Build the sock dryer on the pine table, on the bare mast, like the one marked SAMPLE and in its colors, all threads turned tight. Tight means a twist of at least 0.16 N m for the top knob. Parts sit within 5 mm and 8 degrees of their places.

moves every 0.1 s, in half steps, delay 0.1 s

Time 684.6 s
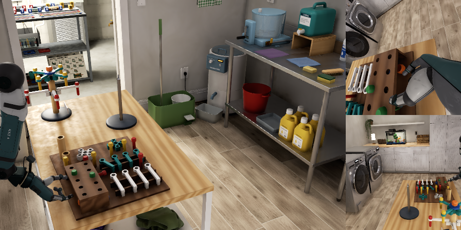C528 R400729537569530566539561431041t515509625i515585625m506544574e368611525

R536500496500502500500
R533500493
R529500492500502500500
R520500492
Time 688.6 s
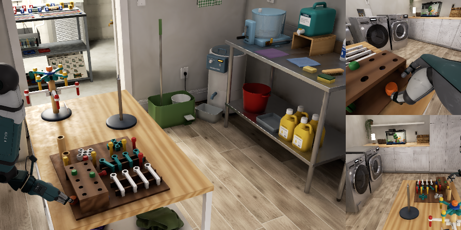C528 R399732525543575551576500435029t515516624i515577625m506544574e369608515

R509520516500496500500
R514526520500496500500
R513524518500496500500
R511520515500496500500
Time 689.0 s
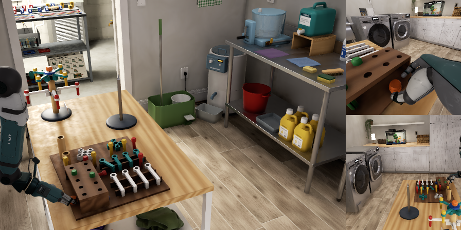C528 R401737529541575552578500438029t515516624i515577625m506544574e370613518

R510518512
R506510507500498500500
R501504503
hold
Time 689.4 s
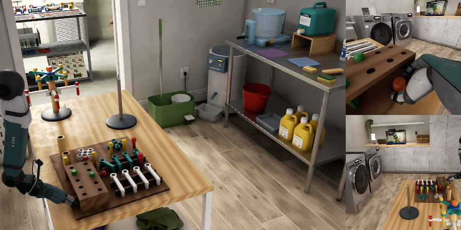C528 R403740530540575553579500439029t515516624i515577625m506544574e370615519

R500500500t500506500i500495500
hold
Rt500505500i500495500
Rt500505500i500496500
Rt500504500i500496500
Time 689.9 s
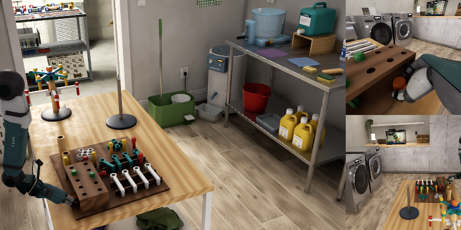C528 R403740530540575553579500439021t515522625i516572625m506544574e370615519

Rt500504500i500496500
Rt500501500i500499500
Rt500505499i500496499m500500499
Rt501508498i501493498m500500497
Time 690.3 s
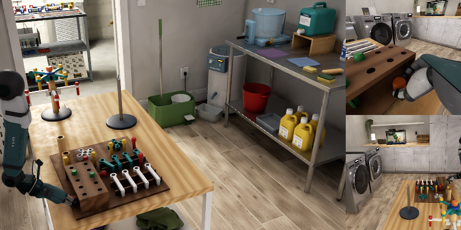C528 R403740530540575553579500439017t515524625i515570626m506544574e370615519

hold
Rt500508498i500492498m500500497
Ri500492499m500500497
Rm500500497
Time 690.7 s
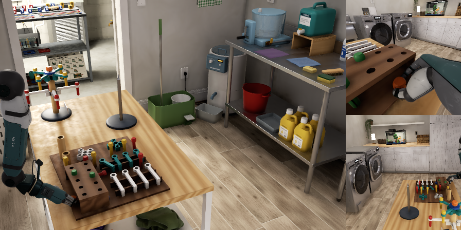C528 R403740530540575553579500439015t515526624i515569625m506544571e370615519

Rm500500497
hold
Rm500500497
R498496499
R494494498m500500497
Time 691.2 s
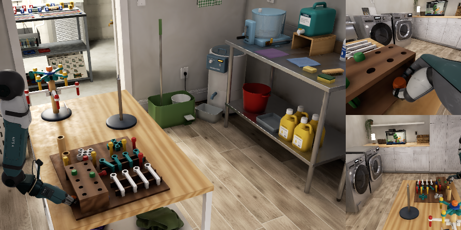C528 R403740530540575553579500439015t515526624i515569625m507544566e370615519

R486496493500502500500
R479498488
R477500487500504500500m500501498
R480498490
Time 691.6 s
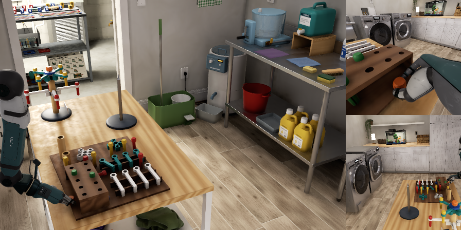C528 R399739529541575552578500438016t515526624i515569625m507544564e370615518

R487492495
R494482498
R498464499
R495446507500498500500
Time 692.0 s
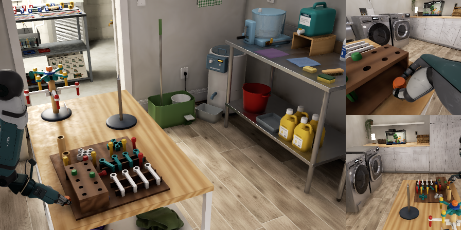C528 R397736527542575552578500437016t515526624i515569625m507545562e369611517

R478444535500490500500
R459452564500482500500
R442464587500474500500
R435474600500470500500
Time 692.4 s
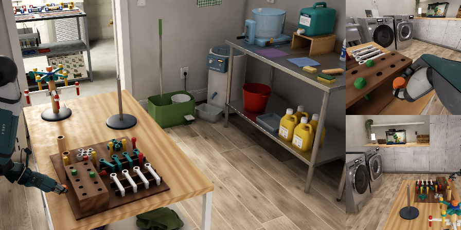C528 R391725536537575555583500444016t515526624i515569625m507545562e365601526

R433478605502466501500
R434480608502466501500
R435480612502464501500
R440478614502462501500
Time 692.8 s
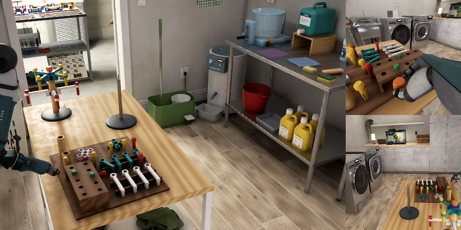C528 R377721557523575562594500465016t515526624i515569625m507545562e358598543

R443478618500462500500
R449478620500464500500
R456478622502466501500t499507498i502492498
R461478626502466501500
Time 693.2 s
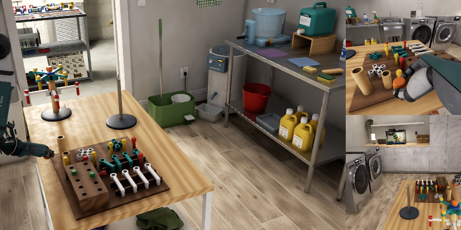C528 R366716581506575566600500491016t515526624i515569625m507545562e345591558

R466478626500468500500
R469480627500472500500
R475486629502474501500
R478498628502476501500
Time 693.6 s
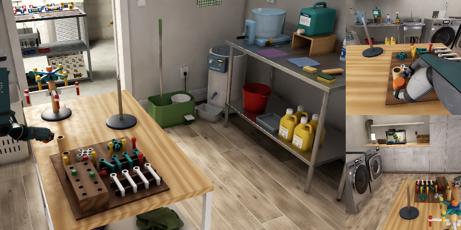C528 R359712607492575566599500512016t514525624i516568625m507545562e333587566

R479526620500480500500
R482556606500482500500
R487586581500488500500
R491602552500492500500t501509499
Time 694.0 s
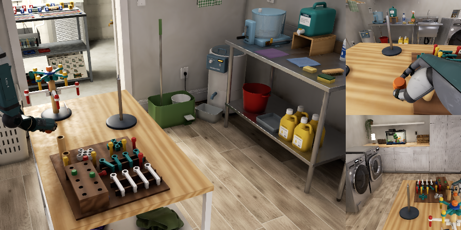C528 R354719630483575564597500526016t514525624i516568625m507545562e329598577

R497592526
R499568508
R500536500
hold
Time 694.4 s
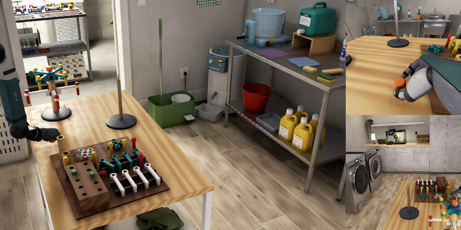C528 R353736635481575563596500529016t514525625i516568625m507545562e331612583

hold
hold
R503512499501502503500
R504522500500504504500
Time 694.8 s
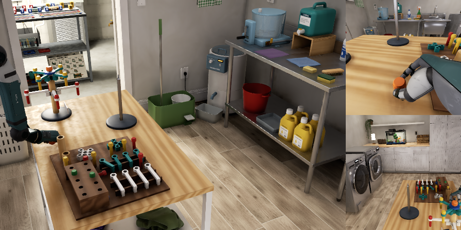C528 R353738635481575564596501528016t514525625i516568625m507545562e331613583

R504526500500504504500
R503520499t502508498
R501512498
hold
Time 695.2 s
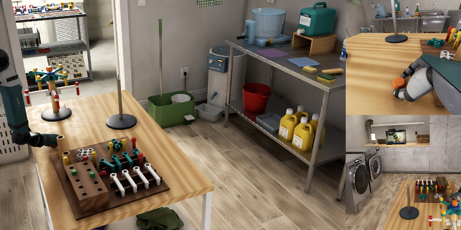C528 R354742635480574564596503526016t515525624i516568625m507545562e332617584

hold
Rt500506499i500495499
Rt500502500i500498500
Rt500499500i500501500
Rt500497500i500503500
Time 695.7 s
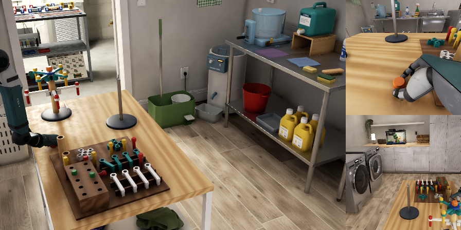C528 R354742635480574564596502526017t515524625i516569625m507545562e332617584

Rt500495500i500505500
Rt500492500i500508500m500499505
Rt500494500i500505500m500499506
Rm500500507
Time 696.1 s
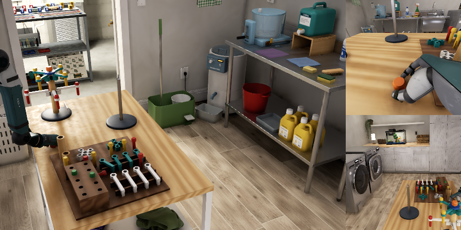C528 R354742635480574564596503526027t515518625i516576625m507544565e332617584

Rm500500506
Rm500500505
hold
Rm500500502
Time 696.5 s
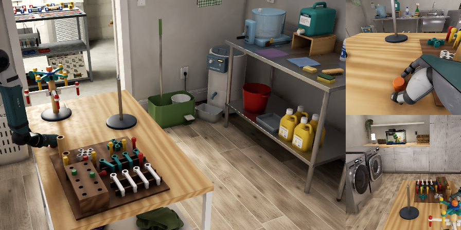C528 R354742635480574564596503526029t515516625i516577625m507544573e332617584

hold
hold
R500478500
R500452500
R500422500
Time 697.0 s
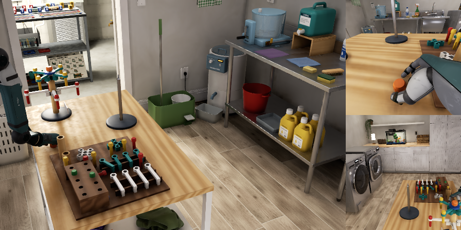C528 R354737635480574564596503526029t515516625i516577625m507544574e332612583

R500402500
R500390500
R498386499499500502500
R497390501
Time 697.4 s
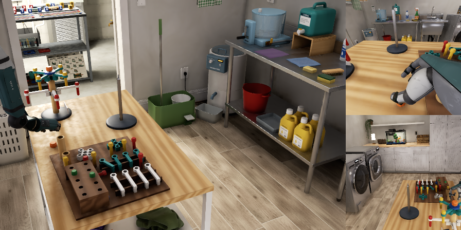C528 R354715635480574564596503526029t515516625i516577625m507544574e327592575

R499398502
R499418502
R499442502
R497470501
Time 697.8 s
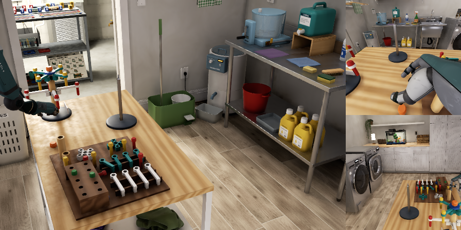C528 R354698635480574564597503526029t515516625i516577625m507544574e321578566

hold
hold
R500500500
hold
B500500496
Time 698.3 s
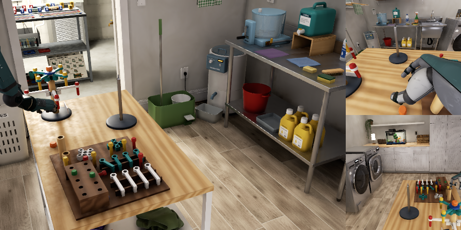C528 R354696635480574564596503526029t515516625i516577625m507544574e320576565

B499500490
B498500482
B497500474
R503500499 B496500466
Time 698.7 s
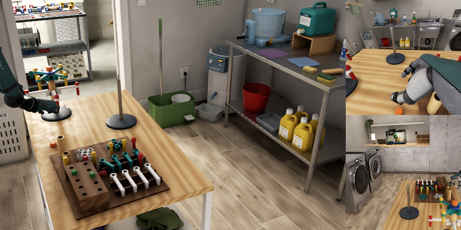C528 R359696631483574565598503522029t515516625i516577625m507544574e322576562

B495500459
B494500453
R501500498 B493500447
B493500441
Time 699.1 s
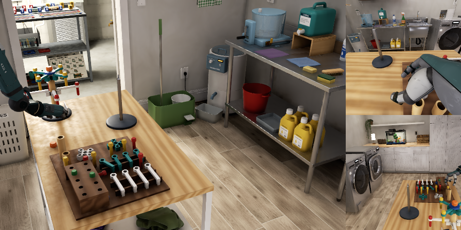C528 R374697618492574567600503508029t515516625i516577625m507544574e328577554

R500500498500500500500 B493500435
B492501431
B491501426
R500498498 B490501423
